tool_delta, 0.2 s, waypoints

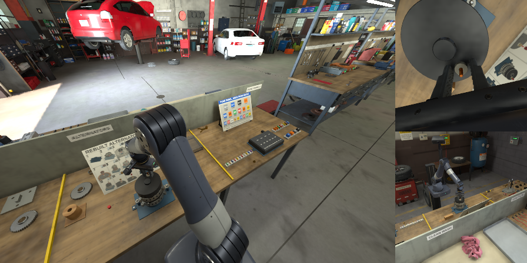R -270 634 411, 0 100 0, -99 0 16, 31. Base. Camera 821, 0 63 78, 100 0 0

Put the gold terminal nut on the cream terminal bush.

R498495470500500500500
